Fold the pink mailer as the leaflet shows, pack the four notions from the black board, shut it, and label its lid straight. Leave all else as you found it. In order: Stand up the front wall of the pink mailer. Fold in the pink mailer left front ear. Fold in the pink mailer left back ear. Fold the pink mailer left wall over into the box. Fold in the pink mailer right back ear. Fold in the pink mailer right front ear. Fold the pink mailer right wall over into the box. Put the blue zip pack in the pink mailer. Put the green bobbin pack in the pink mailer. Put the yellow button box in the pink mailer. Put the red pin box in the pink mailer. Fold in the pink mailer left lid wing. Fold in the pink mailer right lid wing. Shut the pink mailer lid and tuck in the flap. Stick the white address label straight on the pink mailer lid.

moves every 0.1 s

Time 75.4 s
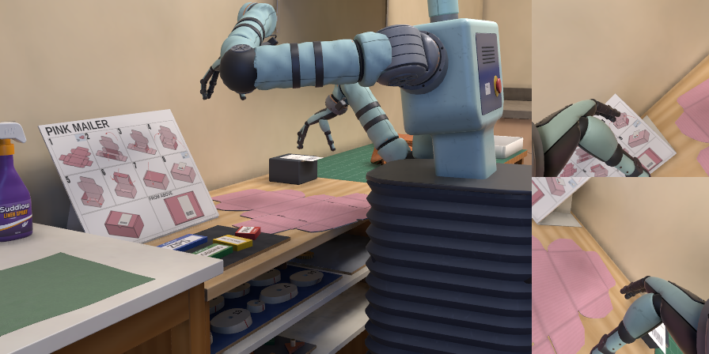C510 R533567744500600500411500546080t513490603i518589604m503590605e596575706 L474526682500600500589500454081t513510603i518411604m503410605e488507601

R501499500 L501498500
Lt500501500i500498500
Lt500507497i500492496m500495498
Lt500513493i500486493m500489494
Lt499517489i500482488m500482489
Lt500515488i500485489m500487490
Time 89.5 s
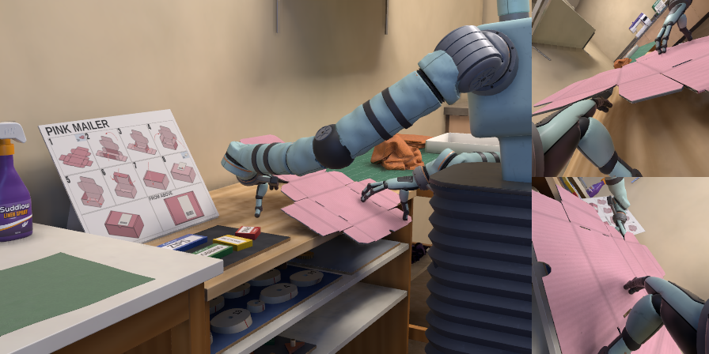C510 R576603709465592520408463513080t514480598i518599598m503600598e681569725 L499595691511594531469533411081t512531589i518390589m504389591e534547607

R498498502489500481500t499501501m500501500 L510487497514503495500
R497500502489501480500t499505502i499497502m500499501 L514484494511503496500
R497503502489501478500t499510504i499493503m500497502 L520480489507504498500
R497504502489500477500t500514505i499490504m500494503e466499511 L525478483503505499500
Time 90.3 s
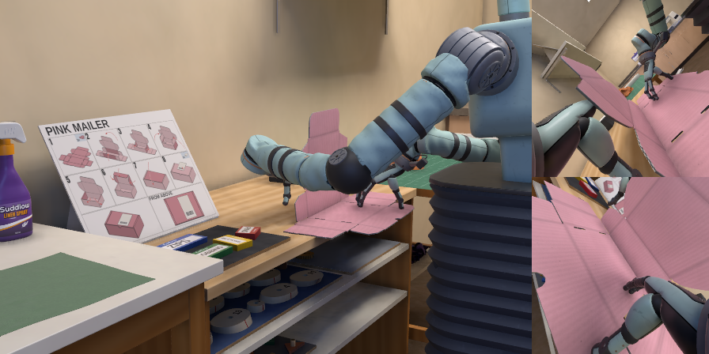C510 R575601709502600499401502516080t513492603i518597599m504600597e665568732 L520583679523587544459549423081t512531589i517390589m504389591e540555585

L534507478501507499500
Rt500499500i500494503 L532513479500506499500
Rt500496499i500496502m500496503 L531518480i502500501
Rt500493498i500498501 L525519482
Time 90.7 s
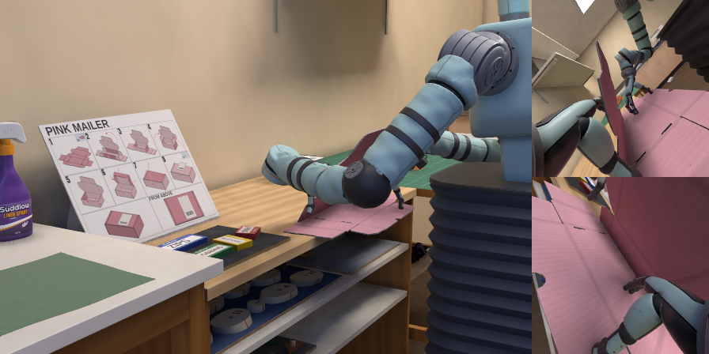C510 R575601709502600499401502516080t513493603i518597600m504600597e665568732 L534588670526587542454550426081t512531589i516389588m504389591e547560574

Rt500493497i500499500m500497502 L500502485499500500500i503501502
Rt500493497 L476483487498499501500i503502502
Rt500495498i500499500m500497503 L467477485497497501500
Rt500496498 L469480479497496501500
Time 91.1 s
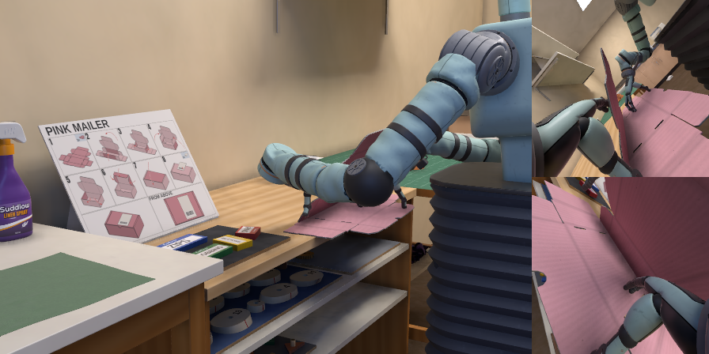C510 R575601709502600500401502516080t513485600i518598599m504601597e666568732 L528585663524588541456548424081t512531589i519389590m504389591e545556569

Rt500497499i500500501 L474487469497493502500
Rt500496498i500501500m499498503 L481494463497491502500i501501501
L490497475i500501501
Ri499501499m499497504 Li500501500
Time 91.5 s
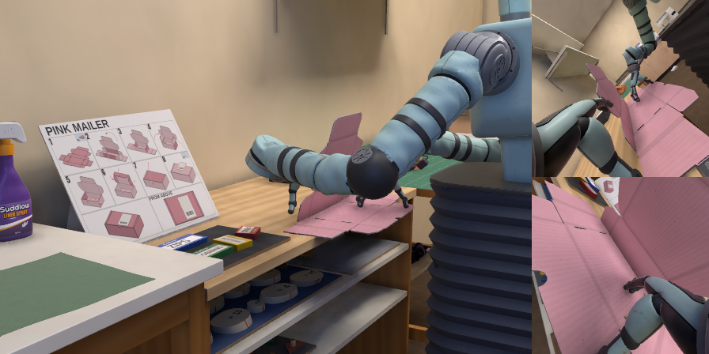C510 R575601709502600500401502516080t513481599i518598599m504602597e666568732 L520581650518590540463544418081t512531589i519390590m504389591e546551559

Rm500496504 Li499500499
Rm500495505
L500499501i499499499
Rm499494504
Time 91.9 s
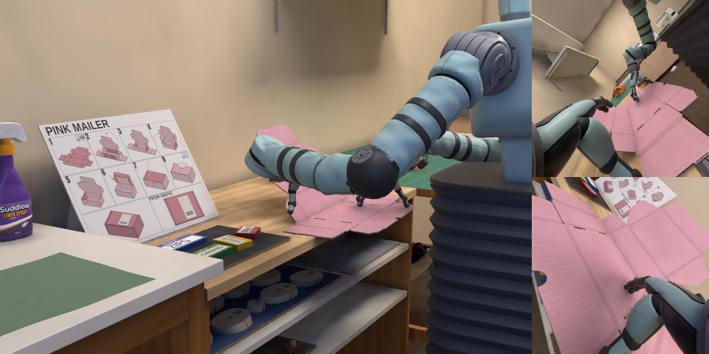C510 R575601709502600500401501516080t513480598i517599598m504601599e666568732 L519581649519590540462544418081t512531589i518390590m504389591e546551559

Rm499494504
L499500501
Ri501499500m500493504
hold
Rm500493504
Rm499492505
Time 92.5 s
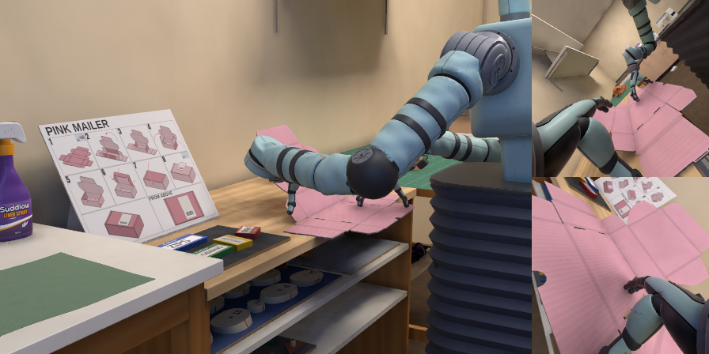C510 R575601709501600500401501516080t513480598i518598598m504601599e666568732 L519582649519590540462544418081t512531589i518390590m504389591e546551559

R501502501t500505503i500497503m500492505 L512502498499499501500
R499490501499498494500t500510506i500492506m500488507 L533508492496497502500
R494484500501492492500i500491506m500492504 L547512487495496502500
R486484498503484490500m500493503 L552512485495497502500
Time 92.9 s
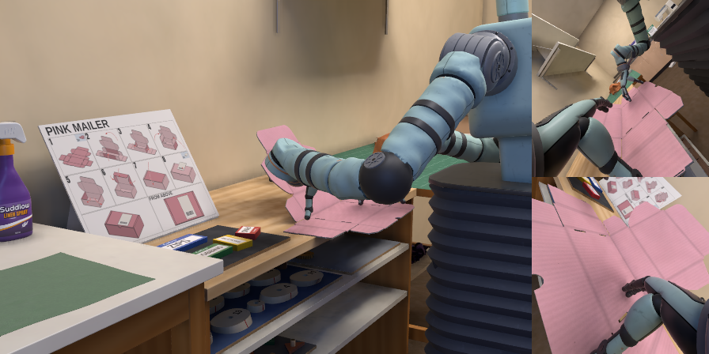C510 R574597709507600501401507511080t513487602i518593603m504592604e661567734 L531585646515592536465539415081t512531589i518390590m504389591e553552551

R480488496504478488500t500505502i500495502m500498500 L553512484495497502500
R477490496505474487500t500512503i499492502m500495501 L552513485495497501500
R476491496505473487500t500502500i500498500m500499500 L549516489495497501500
R475492496505473487500t500508502i500495502m500496501 L545520494495497502500
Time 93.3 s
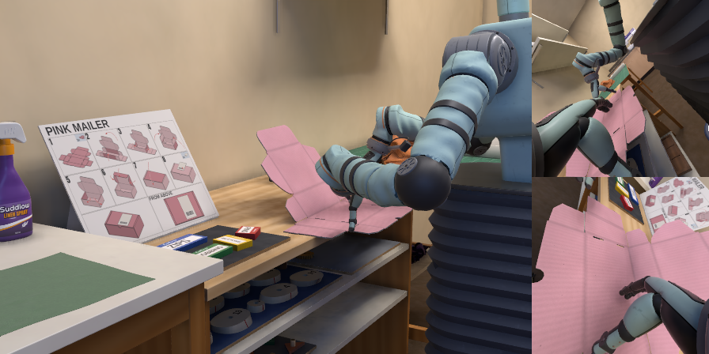C510 R564593708523596515407526475077t513496605i518584605m504588605e640560740 L553592640510595529468531410081t512531589i518390590m504389591e566552540

R475493496505473487500t500494498i500504499m500501500 L541526500495498502500
R476492496505473488500 L535532508495498501500
R483493497504479491500 L530536514496498501500e528527518
R493496498502490496500 L527540518496498501500e530529524
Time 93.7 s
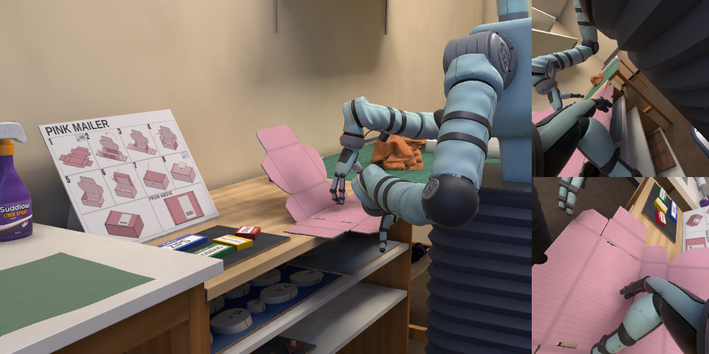C510 R555591707530590531427543447080t513492604i518588605m504589605e620551739 L567604642508597523471525408081t512531589i518390590m504389591e579561544

L521531516497499502500
L511513508
L503501502499500500500
hold
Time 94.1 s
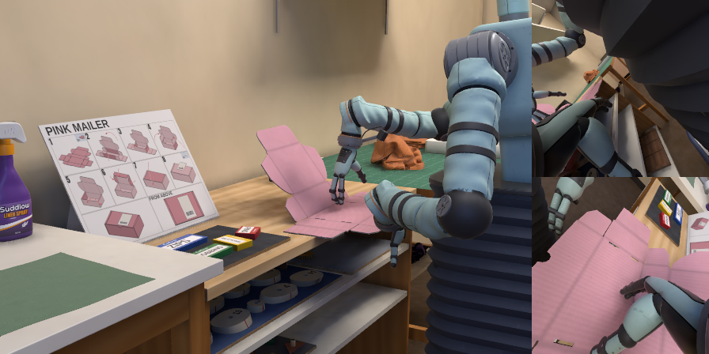C510 R554590707530589534430545444080t513490603i518588604m504589605e620551739 L574615647506598520472521406081t512531589i518390590m504389591e584567549

hold
R501507499500498500500 L497507510503494500500
R502514498500496500500 L494514521505489499500
R503516498500496500500 L496508520504491499500
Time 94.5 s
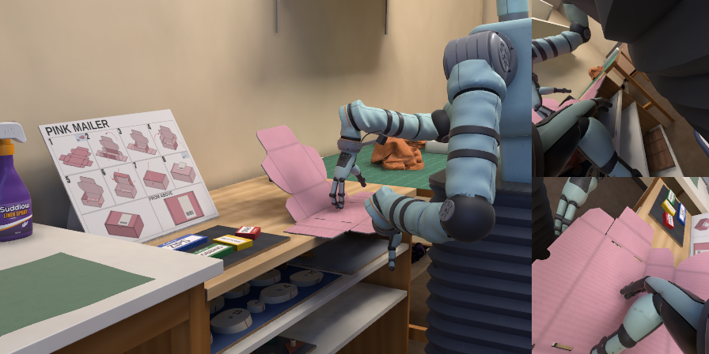C510 R554594706530589535432545442080t513490603i518588604m504589605e620552738 L572619652506597524480525405081t512531589i518390590m504389591e587570553

R503515498500496500500 L498496514503494500500
R504514499 L499482506500498500500
Ri502504499m501504500 L499471501498501500500m498500499
Rm502505500 L496467502497500501500e494500501
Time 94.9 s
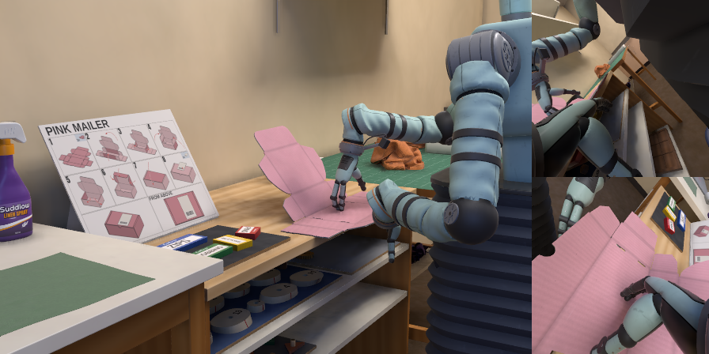C510 R554595705526591534432542439080t513490603i514585605m502585605e622553737 L572614655505597525484525405081t512531589i518390590m504391592e588571555

Ri504506498m502506500 L493465505496498501500m498498498e493502507
Ri504507498m502507500 L489466507494495500500m497497498e489504512
Ri505508497m502508500 L486469509493493500500m497496498e486506518
Ri505509497m502509500 L485472511491491500500
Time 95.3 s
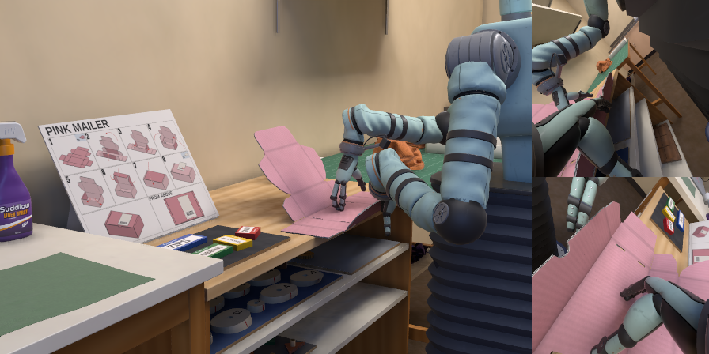C510 R554595705525591533432541439080t513490603i515584606m503585605e622554737 L568599657502599516489516402081t512531589i518390590m505391592e584572560

Ri506510497m503510500 L483476513490488500500m496496497
L481483515489488500500m496496497
Ri507511496m502511499 L480489516489488500500m496496497
Rm502511499 L478496516488490499500
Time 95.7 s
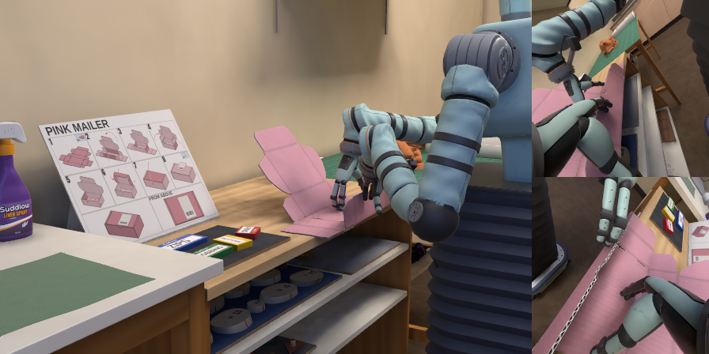C510 R554595705525591533432541439080t513490603i516586605m504586605e622554737 L561592662500600500505500400081t512531589i518390590m504390591e575575574

Ri508511496m502512499 L477500516487492499500m496496498
L484500510491495500500m495496498
Ri508511495m502512499 L493500503497498500500
Ri508511495m501513499
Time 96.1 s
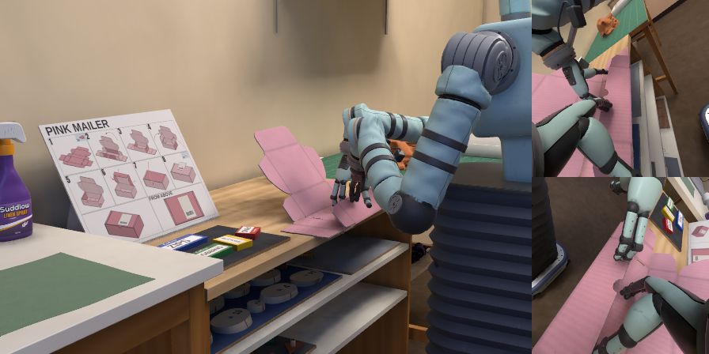C510 R554595706524591533432541439080t511491603i517586605m505587605e622554737 L555592666501599488512488401081t512531589i518390590m506390591e568574583

Rt502499500i508511495 Lm493496498
Rm501514499 Lm493496498
Rt503499500i504507496 L500500496501501500500t500496504i500505504m496504504e505501495
Ri503507497m501515499 L505499488506506500500t500490509i500510509m498510509e510501480
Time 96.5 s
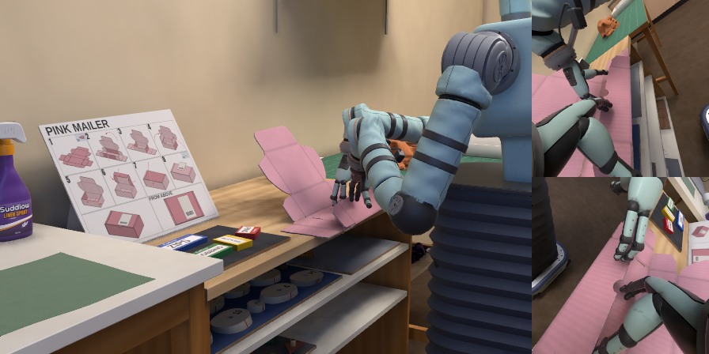C510 R554595705524591533432541439080t511490603i521590604m504586605e622554737 L556592666501599490510490401081t512531589i518391590m504388590e569574582

Rt503499500i502507497m501516498 L509499480509510500500t500489509i500511509m500513510
Rt501500500m501517498 L509499477510511500500t500491507i500511508m500513509
Rt499500500i501505497m501517497 L505501476508512500500t500494503m499506503
Ri501505498m501518497 L498505473506514499500t500496502m499504502
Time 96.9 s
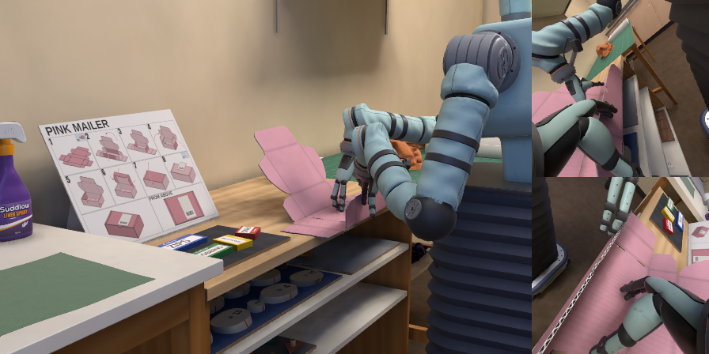C510 R554595705524591533432540439080t514490603i520591603m503586606e622554737 L559591657500600504493504400081t512520599i518403600m504403601e574573566

Ri500504498 L491509471504515499500i500502501m500501500e497485466
Rm502519496 L486511471502515499500i500507502m500505502e494484472
Ri500503498 L484511473501516499500t501485504i500516504m500510502e490483478
Ri499502499m502520496 L482510476500516499500t502470506i499524505m500514503e486484484
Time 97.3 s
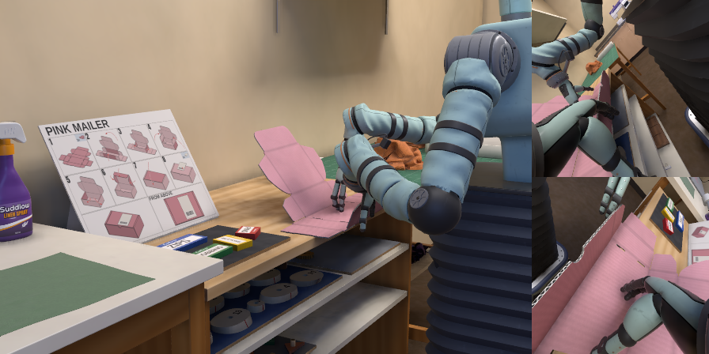C510 R554595705524591533432540439080t513490603i520592603m503586606e622554737 L556595646502600508473508404081t512517600i518408602m503405602e571565554

Ri499501499 L479507486498513500500t500507497i500494498m500497500
Ri499500500m503521495 L474500504495506502500t500511497
Ri499497501m504522495 L472495518493501502500t499514497i501486497m500493500
Ri498495502 L475492525495500502500t500505498i500494498m500496499
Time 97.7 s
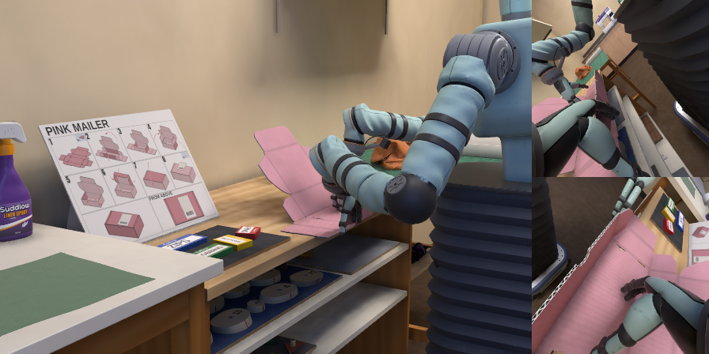C510 R554595705524591533432541439080t512490603i519591603m502586606e622554737 L545597644501600502459503409081t513515601i518407602m504406603e560561557

Ri498493502m504523494 L482490529497500501500i500498499m499497499
Ri498491503m505524494 L491491532
Ri497489503m505525493 L500495533m499496498e492507530
Ri497487504 L508499531
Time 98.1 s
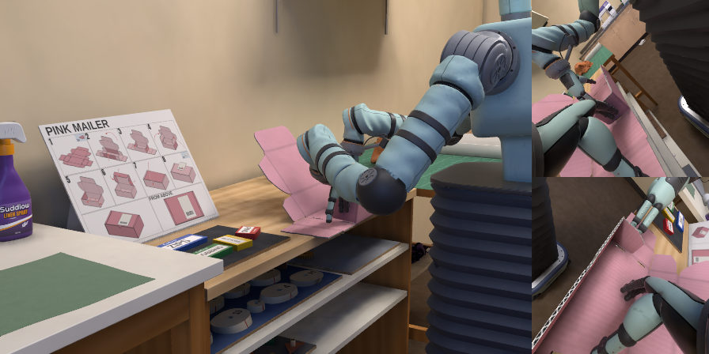C510 R554595705525591533432540439080t512490603i519590603m502585606e622554737 L540594657501600499459500409081t513516600i518405601m503405603e551562570

Ri497485503m506526492 L513502527
Ri497484503 L517504520m500501500
Rm506527492 L515504512
Ri500499501 L507502505i501498499
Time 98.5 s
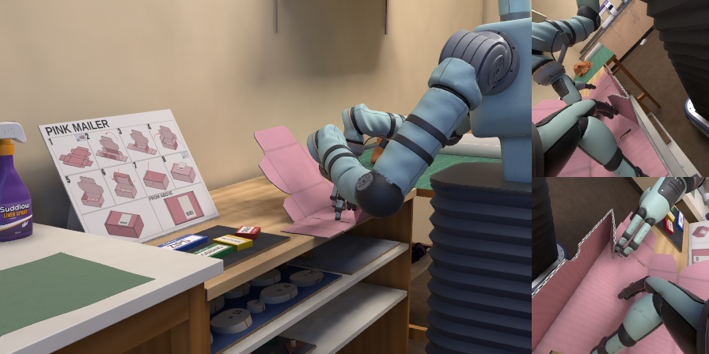C510 R554595705525591533432541439079t512489603i516576606m504587604e622554737 L546595666500600499459500409081t513516600i517406601m503404602e552565577

Ri501511499m504526493 L495499497i501498499
Ri502513498 L479496486
L468494479e492490485
Ri501509497 L463492477e491489486
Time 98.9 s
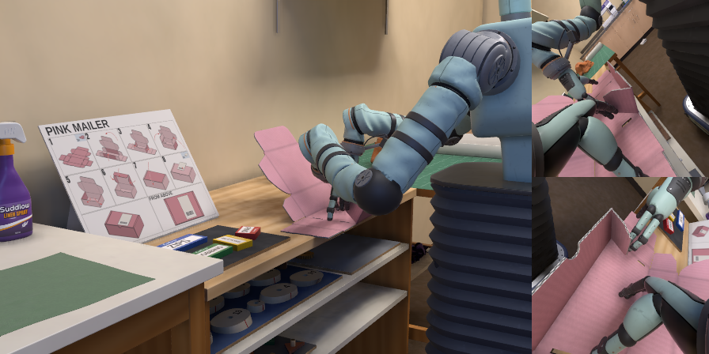C510 R554595706525591534432541439080t513489603i517582606m505588604e622554737 L539594661500600500459500409081t513516600i518404600m503404602e550562574

Ri501509497m503524494 L460493479
Ri501510496m502523494 L458496483501500500500i500501501
Ri501509497 L457499489502500499500
Rm502523495 L455503495503500499500
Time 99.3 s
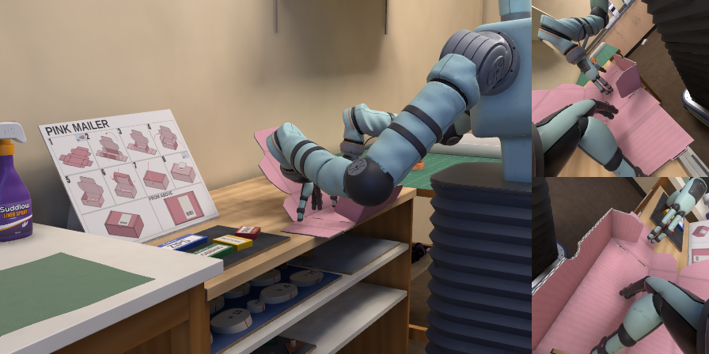C510 R554595706525591534432541439080t513489603i517585606m504588604e622554738 L523592654501600501459502409081t513516600i518405601m503404602e545557571

Ri502510497 L455507501503500499500
Rm502522495 L454508505503500499500
Ri502509496 L457509510503499499500
Ri502509497m501522495 L463508519502499500500
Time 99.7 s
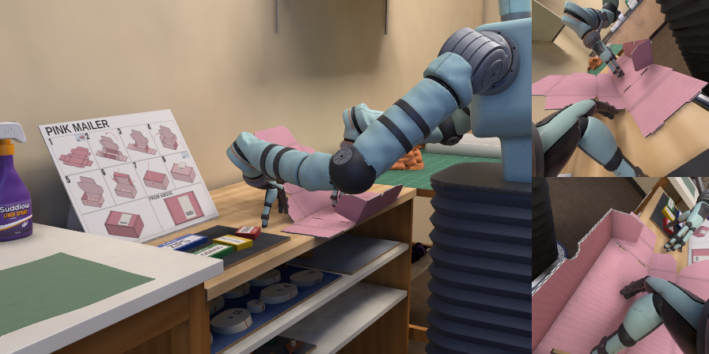C510 R554595706524591534432541439080t513490603i517587604m504588605e622554738 L501596655504600507459508409081t513516600i518405601m503404602e539553582

Ri502509497m501522495 L478506527
Ri502509497 L499504533500500501500
Ri502509496 L516502526
L528501505
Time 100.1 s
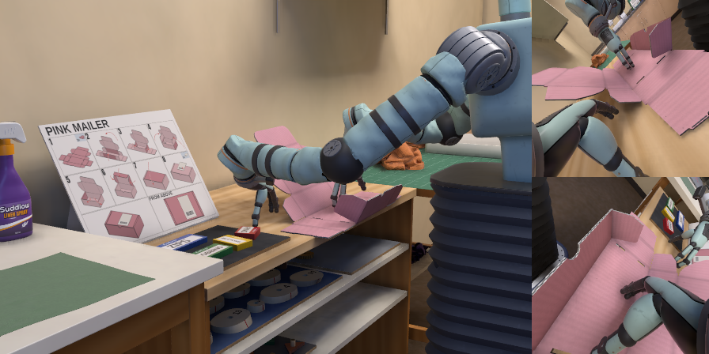C510 R554595706524591533432541439080t512490603i518591604m504588605e622554738 L499598667504600508459509409081t513516600i518405601m503404602e537552594

L533499488e517518472
Ri501503498m501522495 L533496485
Ri500502499m501523495 L532492493
Ri500501499 L531488505
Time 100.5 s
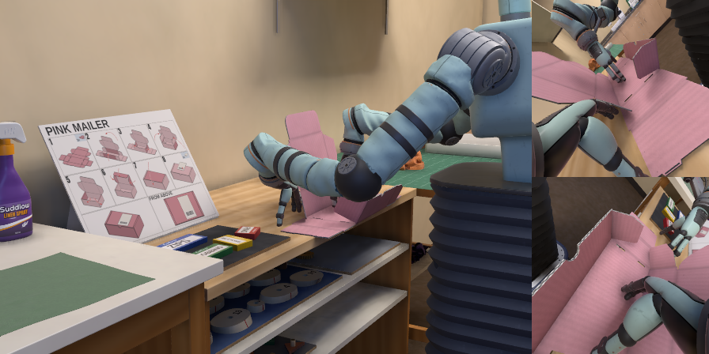C510 R554595705525591534432541439080t512489603i519593603m503587605e622554737 L514596663503600508459509409081t513516600i518406601m503404602e543558582

Ri500501499 L529488515i500499499
Ri500500499m501524494 L528495522
Ri499500500 L522501525
L514505525m501498500
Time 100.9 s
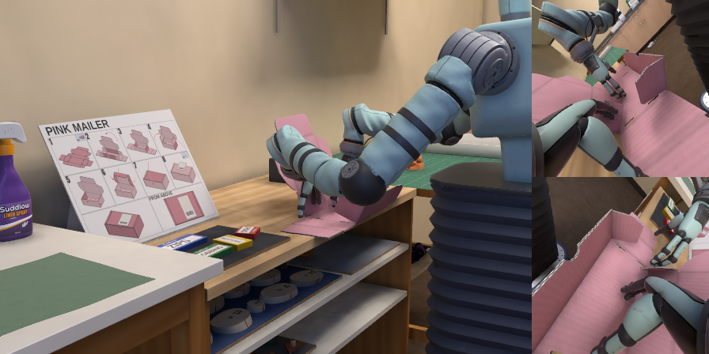C510 R554595705524591534432541439080t512489603i518591603m503586605e622554737 L525594671503600508459509409081t513516600i518405601m503406602e545560585

Ri500499500 L507506520
L502503510m500498500
Ri500498501m502525494 Lm500498500
hold
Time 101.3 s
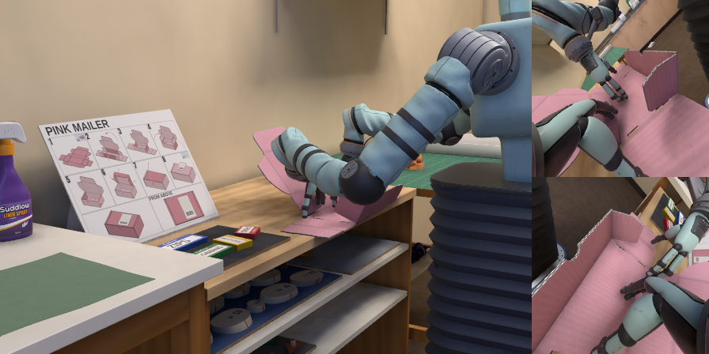C510 R554595705524591534432541439080t512489603i518589604m503587605e622554737 L527595676504600508459509409081t513516600i518405601m504405602e545561589

hold
Rm502525493
Ri500499500
L498500501m499499499
hold
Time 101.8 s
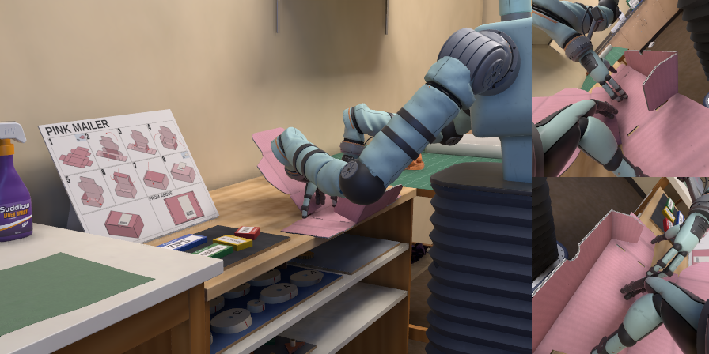C510 R554595705524591533432541439080t512490603i518590604m503587605e622554737 L527595676504600508459509409081t513516600i518405601m504404602e545561589

L499500500
hold
Ri499497501m503525493
L499500498t500503499i500498499m500497499
L497497484t500508496i500492495m500491494
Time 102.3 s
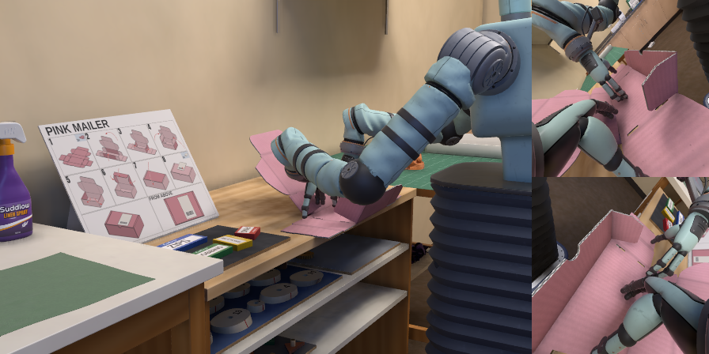C510 R554595705524591533432540439080t512490603i518590604m503587605e622554737 L527595676504600508459509409081t513517600i518404600m503403601e546561589

Rm503526492 L496494467t498512492i500487490m500485488e503500471
Ri499496501 L497492458500499500500t499512490i500487490m500486487e506499463
Ri499494501 L499493456500498500500t500508492
Ri499493501 L506496459501494499500i500496497m500498498
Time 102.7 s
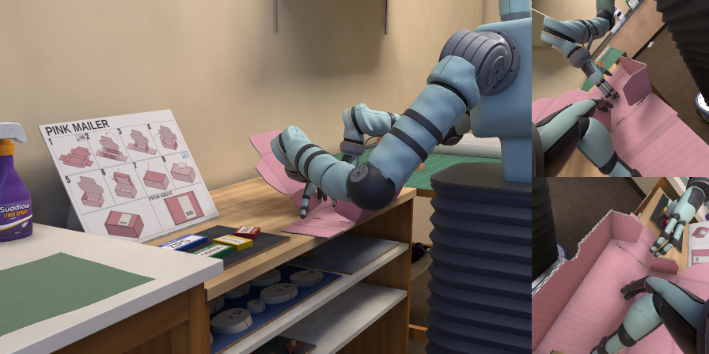C510 R554595705524591533432540439080t512490603i518590603m503587605e622554737 L526592659503600508461509409081t512530591i518391590m503388589e548560573

Ri499492502 L515499464503489499500m500501502
Ri499490503 L525504469504482499500e544511459
Ri499488504 L533508473505477499500e561516463
Ri499486504 L538510477506474499500e576517469
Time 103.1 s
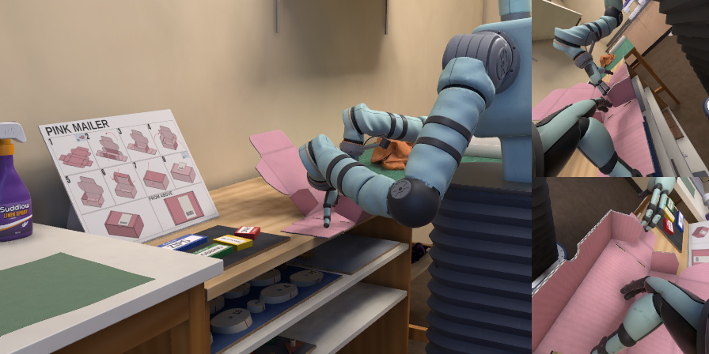C510 R554595705525591533432541439080t512490603i518589604m503587605e622554737 L537594645500599515485515402081t513531589i518390590m503389591e567565555

Ri499485503 L540511479507472499500e589514478
Ri499485503m503527492 L538513482507473500500e595507488
L534516485508476501500e594498498
Ri500507499m503526492 L524524492511482502500e575492503
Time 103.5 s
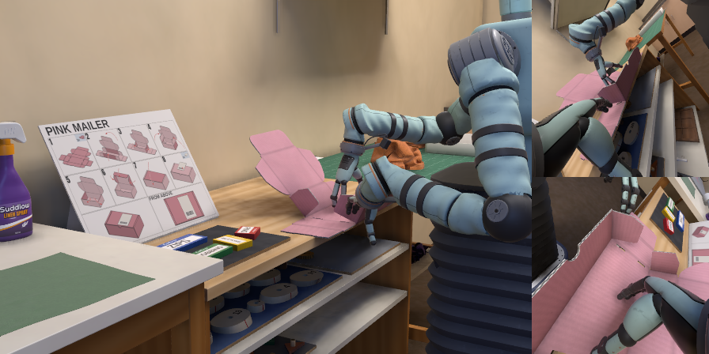C510 R554595705524591534432541439079t512490603i517574607m503588604e622554737 L554600637492596526525527407081t513531589i518390590m503389591e608568549

Ri501513497 L513532499513487504500
Ri501513497 L506537504515491505500
Rm504524493 L502538508516494506500
Ri501505499m504523494 L493531509511496504500
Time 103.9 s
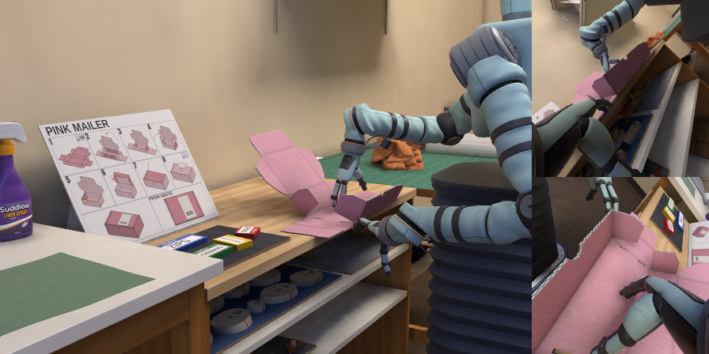C510 R555595705524591534432541439080t513490603i517585605m503590604e622554737 L558614639480587545535550421081t513531589i518390590m503389591e614564546

Ri501505499 L482520509506497502500
Rm503522494 L475509512
Ri501506498 L473501513e496513517
Rm503522494 L482498510500500500500e510512516
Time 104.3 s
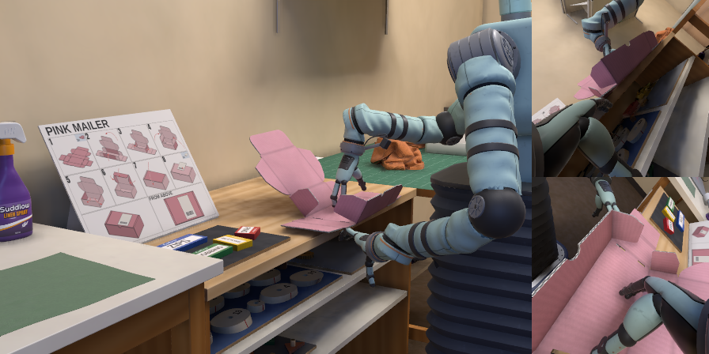C510 R554595705524591534432541439080t513490603i518585606m504589604e622554737 L549620644477584549536555424081t513531589i518390590m504389591e597566546

Ri500507497 Le506505507
Ri500507497m503521495
hold
Ri500505498m503520496
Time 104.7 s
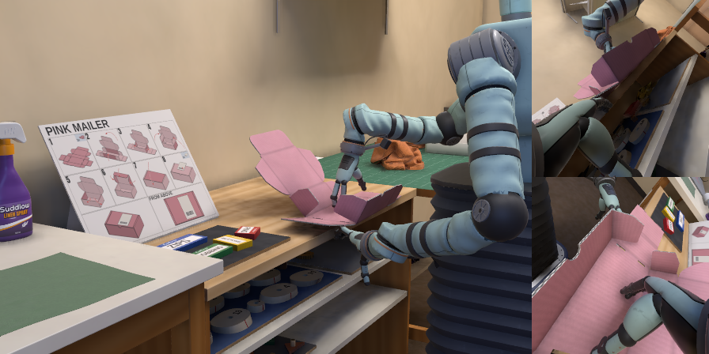C510 R554595705524591534432541439080t512490603i518588604m504589604e622554737 L548619645477584549536555424081t513531589i518390590m504390591e598567548

L498494500
L497481499
Rm502520496 L497470498m500499499
L498466500499500500500
